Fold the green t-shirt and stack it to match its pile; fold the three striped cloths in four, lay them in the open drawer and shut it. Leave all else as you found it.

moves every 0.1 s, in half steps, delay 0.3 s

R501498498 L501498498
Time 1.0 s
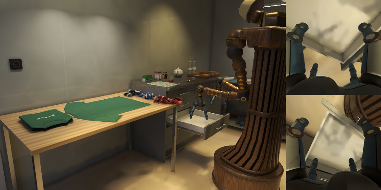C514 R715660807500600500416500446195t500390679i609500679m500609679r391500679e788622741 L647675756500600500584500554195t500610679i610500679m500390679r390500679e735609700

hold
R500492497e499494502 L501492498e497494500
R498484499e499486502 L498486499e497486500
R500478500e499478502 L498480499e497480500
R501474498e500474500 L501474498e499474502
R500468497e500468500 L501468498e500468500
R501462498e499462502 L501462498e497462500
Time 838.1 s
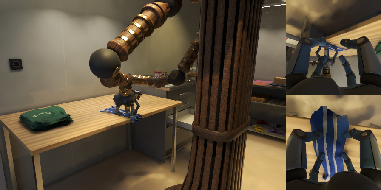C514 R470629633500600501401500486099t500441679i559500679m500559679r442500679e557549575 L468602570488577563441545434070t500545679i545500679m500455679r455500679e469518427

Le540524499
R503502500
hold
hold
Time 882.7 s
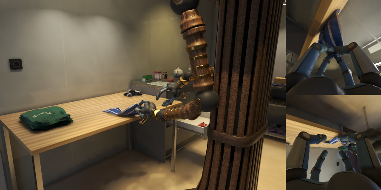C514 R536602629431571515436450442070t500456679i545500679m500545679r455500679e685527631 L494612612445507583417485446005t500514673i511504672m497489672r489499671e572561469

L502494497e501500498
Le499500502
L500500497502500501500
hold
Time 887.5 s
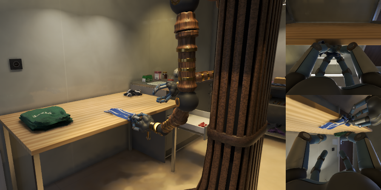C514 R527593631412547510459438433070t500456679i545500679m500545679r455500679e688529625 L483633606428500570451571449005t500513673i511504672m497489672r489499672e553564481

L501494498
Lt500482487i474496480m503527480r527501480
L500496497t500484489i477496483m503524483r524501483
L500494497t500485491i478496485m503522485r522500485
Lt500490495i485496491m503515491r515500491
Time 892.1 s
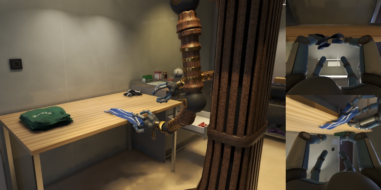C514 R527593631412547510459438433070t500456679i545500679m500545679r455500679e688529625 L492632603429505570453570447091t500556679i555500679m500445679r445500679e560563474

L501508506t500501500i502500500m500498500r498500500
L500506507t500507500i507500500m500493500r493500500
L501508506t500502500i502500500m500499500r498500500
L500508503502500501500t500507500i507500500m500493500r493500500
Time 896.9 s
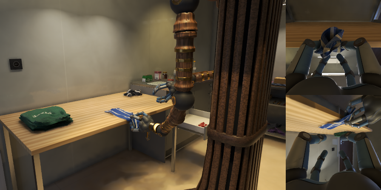C514 R527593631412547510459438433070t500456679i545500679m500545679r455500679e688529625 L483634610428497570449571451053t500539677i534500676m500466676r466500676e549565487

L499496494498500499500t500488495i482500493m500518493r518500493
L499496494t500481492i472500487m500529487r529500487
L499494494t500482492i474500487m500527487r526500487
Lt500489496i485500494m500515493r515500494
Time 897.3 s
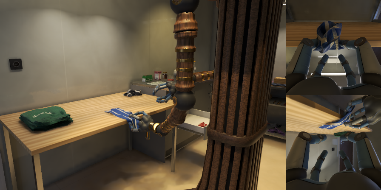C514 R527593631412547510459438433070t500456679i545500679m500545679r455500679e688529625 L482633609428498570450571450057t500539678i538500678m500462678r462500678e550565486

Lt500499501i499500502m500501502r500500502
Lt500504505i506498506m502494506r492500507
Lt500506505i508499506m502492506r490500507
Lt500505504i508499505m501492505r491500506
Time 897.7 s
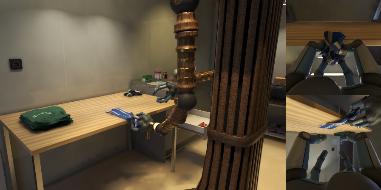C514 R527593631412547510459438433070t500456679i545500679m500545679r455500679e688529625 L482633609428498570450571450015t500521671i515502668m498486668r488500667e552564484

L500498497t500504502i507500504m500493504r493500504
Lt500503502i505500503m500495503r495500503
Li504500502m500496502r496500502
Lr497500502
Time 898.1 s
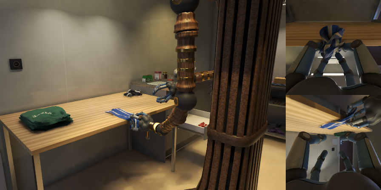C514 R527593631412547510459438433070t500456679i545500679m500545679r455500679e688529625 L482633609428498570450571450030t500527676i523500675m500478675r478500675e551564484

Li502500501m500498501
Lt500501500m500498501r498500501
hold
Li501500501
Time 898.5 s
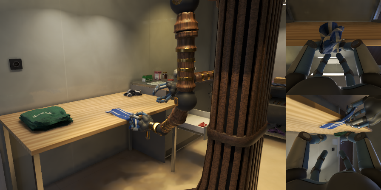C514 R527593631412547510459438433070t500456679i545500679m500545679r455500679e688529625 L482633609428498570450571450036t500530678i528500677m500474677r473500677e552564484

Lt500500501
hold
Li501500500
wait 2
R500500497 L500498497
R500506497e498506503 Le505508493
R500512497e499514504 Le511516488
R500516497e500520503 Le515520486
R501520496e500522500 Le516522484
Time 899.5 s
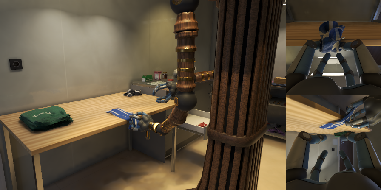C514 R527593631412547510459438433070t500456679i545500679m500545679r455500679e688529625 L482633609428498570450571450039t500531679i530500678m500472678r472500678e552564484

R502526497e500528500 L500496497e517526483
R501530498e499532502 Le520530482
R500534497e498536503 Le520532482
R500536497e499538502 Le520534482
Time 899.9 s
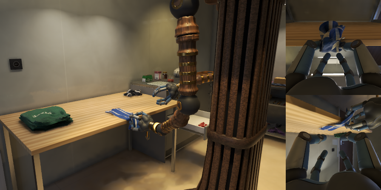C514 R527597630412547510459438433070t500456679i545500679m500545679r455500679e688534625 L482633609428498570450571450039t500531679i530500678m500472678r472500678e555569481

R500538497e499540502 Le520536482
R500540497e499540502 Le522536483
R500540497e499540502 Le520536485
R500538497e500540500 Le519536487
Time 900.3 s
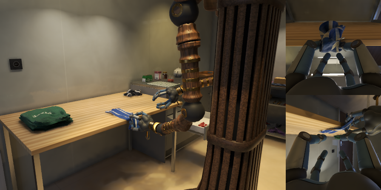C514 R527605630412547510459438433070t500456679i545500679m500545679r455500679e688542625 L482633609428499570450571450039t500531679i530500678m500472678r472500678e559576477

R500538497e500540500 Le518536488
R501536498e500538503 Le517536490
R501532498e500536503 Le517534490
R500530497e499532502 Le515530493
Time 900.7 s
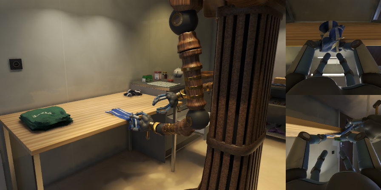C514 R527616630412547510459438433070t500456679i545500679m500545679r455500679e688551625 L482633609428498570450571450039t500531679i530500678m500472678r472500678e564584473

R500526497e499528502 Le511524495
R500522497e499522502 L501500498e510520497
R501516498e499516502 Le507516497
R501510498e499512502
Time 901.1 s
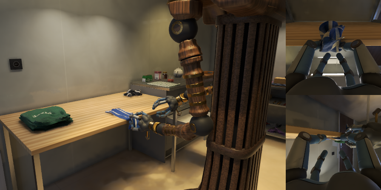C514 R527623630412547510459438433070t500456679i545500679m500545679r455500679e688559625 L482632609428498570450571450039t500531679i530500678m500472678r472500678e569591471

R500506497e500506500
R500502497e499502502
Re499500502
hold
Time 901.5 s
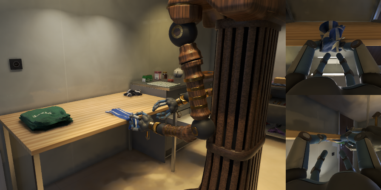C514 R527627630412547510459438433070t500456679i545500679m500545679r455500679e688563626 L482633609428498570450571450039t500531679i530500678m500472678r472500678e570595470

L500500497
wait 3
L501500498502500501500m500499501r499500501
L500498500503502502500t500501500i501500501m500498501r498500501
L500498500503502502500t500507500i507500501m500491501r492500501
L501498498503500502500t500503500i503500500m500495500r496500500
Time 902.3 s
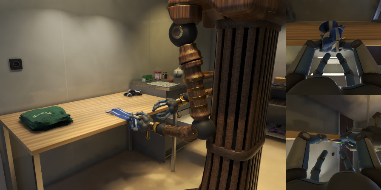C514 R527627630412547510459438433070t500456679i545500679m500545679r455500679e688563626 L482633609428498570450571450039t500531679i530500678m500472678r472500678e570595470

L502496497503498502500t500507500i507500500m500491500r492500500
L504496498503500502500t500501500i502500500m500497500r497500500
L503496500503500502500t500507500i508500500m500493500r492500500
L503496500503500502500t500502500i503500500m500497500r497500500
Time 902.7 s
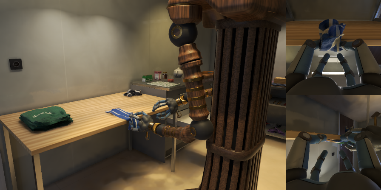C514 R527627630412547510459438433070t500456679i545500679m500545679r455500679e688563626 L482632609429495570448571452049t500535679i534500679m500466679r467500679e569596470

L503496500503500502500t500507500i508500500m500493500r492500500
Lt500502500i503500500m500497500r498500500
L501496498502500501500t500507500i507500500m500493500r493500500
L504496498502500504500t500502500i502500500m500497500r498500500
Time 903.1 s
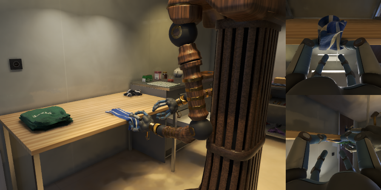C514 R527627630412547510459438433070t500456679i545500679m500545679r455500679e688563626 L483632609429493570447571453060t500540679i540500679m500461679r460500679e568596471

Lt500507500i507500500m500493500r492500500
L501496498502500501500t500502500i502500500m500498500r497500500
L501494498t500507500i507500500m500493500r493500500
L503496500503500502500t500502500i502500500m500497500r498500500
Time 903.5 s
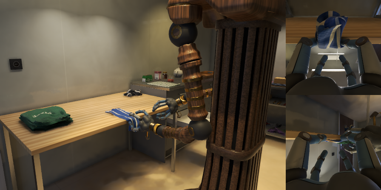C514 R527627630412547510459438433070t500456679i545500679m500545679r455500679e688563626 L484631609429490570446570454071t500546679i545500679m500455679r455500679e567596471

L503496500t500507500i507500500m500492500r493500500
L503496500t500502500i503500500m500498500r498500500
L501496498502500501500t500507500i507500500m500493500r493500500
L501496498t500502500i502500500m500498500r498500500
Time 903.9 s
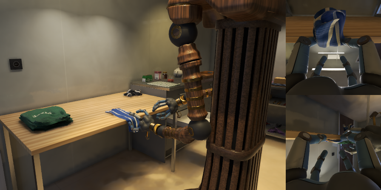C514 R527627630412547510459438433070t500456679i545500679m500545679r455500679e688563626 L484630609429489569445571455081t500551679i550500679m500450679r450500679e566596471

L503494500502500501500t500507500i507500500m500493500r493500500
L504496498503500502500t500501500i502500500m500498500r498500500
L504502498505500503500t500506500i507500500m500493500r493500500
L504510498505500506500t500501500i502500500m500498500r497500500
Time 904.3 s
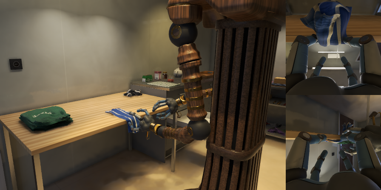C514 R527627630412547510459438433070t500456679i545500679m500545679r455500679e688563626 L484630610429487569444570456094t500557679i556500679m500444679r444500679e566596471

L504510498507500507500t500507500i508500500m500493500r492500500
L506512499507500507500t500502500i502500500m500498500r498500500
L506510499507500507500t500507500i507500500m500493500r493500500
L506510499505500506500t500502500i502500500m500498500r498500500
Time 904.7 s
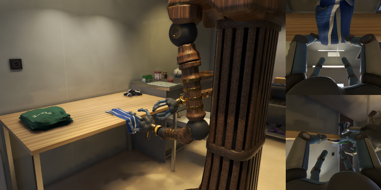C514 R527627630412547510459438433070t500456679i545500679m500545679r455500679e688563626 L485630610429483569442570458103t500562679i561500679m500439679r439500679e564597472

L506510499505500506500t500507500i507500500m500493500r493500500
L504512501508500506500t500502500i502500500m500497500r498500500
L502518501514500512500t500507500i507500500m500492500r493500500
L498522506519500518500
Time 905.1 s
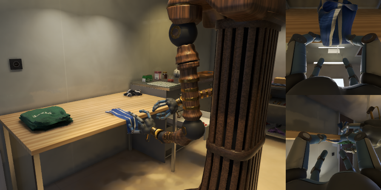C514 R527627630412547510459438433070t500456679i545500679m500545679r455500679e688563626 L487633610431476568438569461113t500567679i566500679m500434679r433500679e560598475

L497522508521500519500i505500500
L497520505519500518500
L498518503516500516500t500501500i502500500m500498500r498500500
L495512504514500515500m500499500
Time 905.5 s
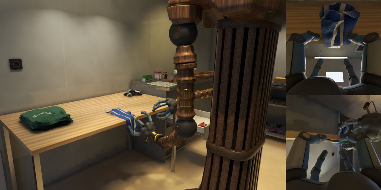C514 R527627630412547510459438433070t500456679i545500679m500545679r455500679e688563626 L487636611434463565432566468126t500573679i572500679m500427679r428500679e551599484

L493510503512500511500
L494508501509498509500
L499500502505498506500
hold
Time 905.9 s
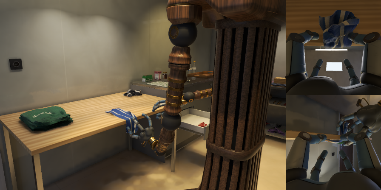C514 R527627630412547510459438433070t500456679i545500679m500545679r455500679e688563626 L487640612439448560424561476130t500575679i574500679m500425679r426500679e536596505

L500496497
hold
hold
hold
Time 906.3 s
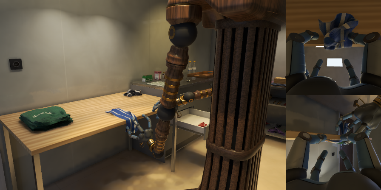C514 R527627631412547510459438433070t500456679i545500679m500545679r455500679e688563625 L487641613443441557420557479130t500575679i575500679m500425679r425500679e534591522

hold
R501506498e499506502 L501504498e501504508
R500520497e499520502 L500518497e501518508
R500534497e497536500 L500534497e503528517
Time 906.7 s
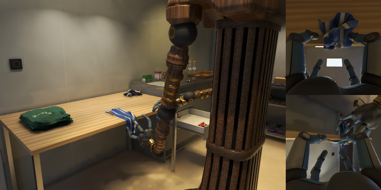C514 R527627630412547510459438433070t500456679i545500679m500545679r455500679e688563625 L487641612442441557421557479130t500575679i575500679m500425679r425500679e534591521

R500544497e498544499 L501546498e514524546
R500550497e498546499 L500550500e513526544
R501546498e497544500 L500546500e507536515
R500540497e499542502 L500542497e500542500
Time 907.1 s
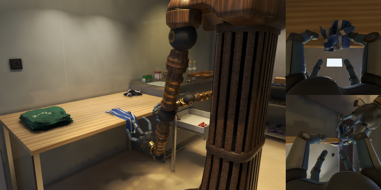C514 R527633630412547510459438433070t500456679i545500679m500545679r455500679e688568625 L487647612442441557421557479130t500575679i575500679m500425679r425500679e534595524

R500540497e499542502 L500542497e500542500
R500542497e499542502 L500544497e500542500
R501542498e499542502 L501542498e500542500
R501536498e499540504 L501536498e494548484
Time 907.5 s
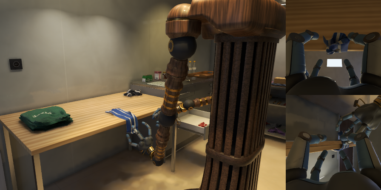C514 R527644630412547510459438433070t500456679i545500679m500545679r455500679e688578625 L487657612442442557421557479130t500575679i575500679m500425679r425500679e536603529

R500522497e500530507 L498524499e483556448
Re498514506 L500508497e487532459
hold
hold
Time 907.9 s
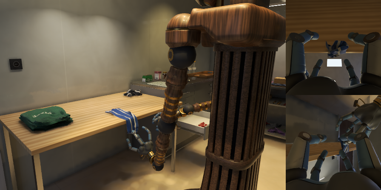C514 R527653631412547510459438433070t500456679i545500679m500545679r455500679e688588625 L487666612442441557421557479130t500575679i575500679m500425679r425500679e535613528

hold
hold
hold
hold
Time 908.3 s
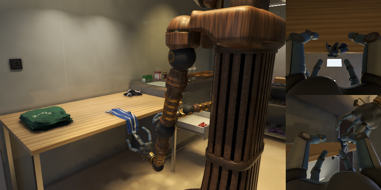C514 R527653630412547510459438433070t500456679i545500679m500545679r455500679e688589625 L487667612442441557421557479130t500575679i575500679m500425679r425500679e534617522

R501500498
hold
hold
hold
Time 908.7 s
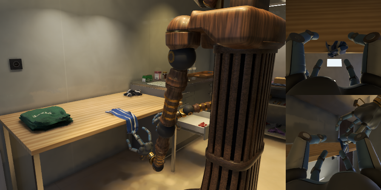C514 R527653630412547510459438433070t500456679i545500679m500545679r455500679e688589625 L487667612442441557421557479130t500575679i575500679m500425679r425500679e534617522

hold
hold
hold
L494500491498506499500t500499500i498500500m500502500r502500500
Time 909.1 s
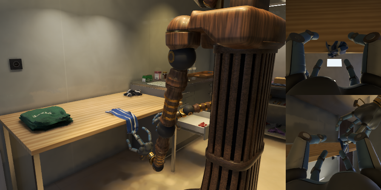C514 R527653630412547510459438433070t500456679i545500679m500545679r455500679e688589625 L487667612442441557421557479130t500575679i575500679m500425679r425500679e534617522

L492502484498510499500t500493499i490500499m500510499r510500499
L492502480498512499500t500495500i496500500m500505500r505500500
R500498497 L491502481497516498500t500492499i490500499m500511499r511500499e509520428
L487504476495518497500t500498500i499500500m500501500r501500500e519518425
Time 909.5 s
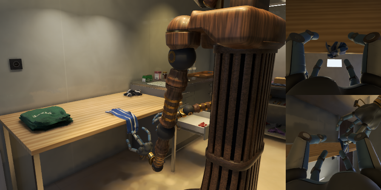C514 R527653631412547510459438433070t500456679i545500679m500545679r455500679e688589625 L486667612443442558421557480130t500575679i575500679m500425679r425500679e533619518

L484504474494520498500t500497500i495500500m500504500r504500500e520512438
L484504474496520499500t500498501i499500501m500500501r500500501e517508451
L486506475497520498500t500497500i495500500m500505500r505500500
L485504477495520497500i498500500m500502500r502500500
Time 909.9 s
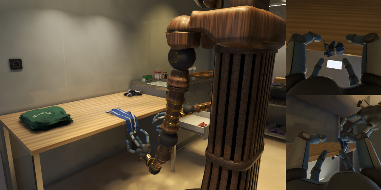C514 R527653630412547510459438433070t500456679i545500679m500545679r455500679e688589625 L484668608450445567420559489113t500567678i566500678m500434678r434500678e534623503

L485504477494520498500t500496499i495500499m500505499r505500499
L487504476496518499500t500489499i486500498m500514498r514500498
L486504478497518498500t500496500i497500500m500503500r503500500
L486504478497520498500t500493499i490500499m500510499r510500499
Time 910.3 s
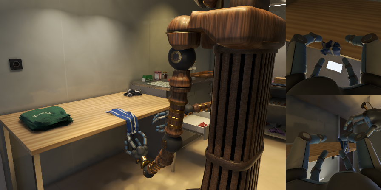C514 R527653630412547510459438433070t500456679i545500679m500545679r455500679e688590626 L481669603460448576420560499107t500564679i563500679m500437679r437500679e539624493

L486504478497520498500t500500501i503500501m500498501r497500501
L485504480495518497500t500499501i499500501m500501501r501500501
L486496485494518498500t500500501i499500501m500501501r501500501
L488488489494520501500t500494499i489500498m500510498r510500498
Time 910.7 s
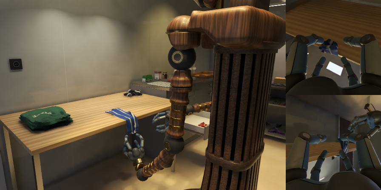C514 R527653630412547510459438433070t500456679i545500679m500545679r455500679e688589626 L478671599471451582422562509091t500556678i554500678m500446678r446500678e541625490

L489488492493520503500t500496500i498500500m500502500r502500500
L489486495492520501500t500491498i489500497m500510497r511500497
L488486496493520500500t500500501i501500501m500499501r499500501
L487486494494518501500t500498500i496500500m500503500r503500500
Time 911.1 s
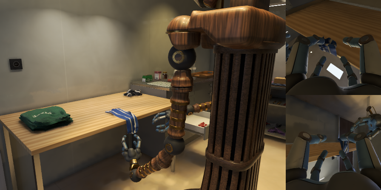C514 R527653630412547510459438433070t500456679i545500679m500545679r455500679e688589626 L476670596483455588424563518084t500554678i550500678m500450678r450500678e541625488

L487486494494518501500t500490497i485500496m500515496r514500496
L489488495493520500500t500496500i498500501m500502501r503500501
L489486495493520500500t500497501m500500502
L489486495492520501500t500498500i497500500m500502500r503500500
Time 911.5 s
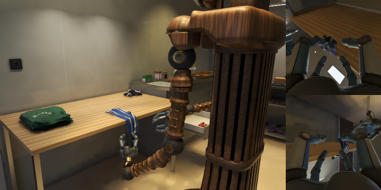C514 R527653630412547510459438433070t500456679i545500679m500545679r455500679e688589625 L474667595497461592427564525078t500550678i546500678m500453678r453500678e540625487

L488486496493520503500t500487496i480500493m500519493r519500493
L486488495494520501500t500497501i498500501m500503501r502500501
L489488495493520500500t500500502
L489486495493520500500t500501501i501500502m500498502r499500502
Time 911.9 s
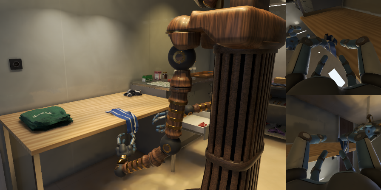C514 R527653630412547510459438433070t500456679i545500679m500545679r455500679e688589625 L472665595511466594432566532064t500543678i540500677m500459677r460500677e536625488

L491486496493520500500t500489496i483500494m500515494r516500494
L488486496493518503500t500499500i499500500m500501500r501500500
L492492497496512502500t500495499i493500498m500507498r507500498
Lt500505503i511500504m500491504r490500504
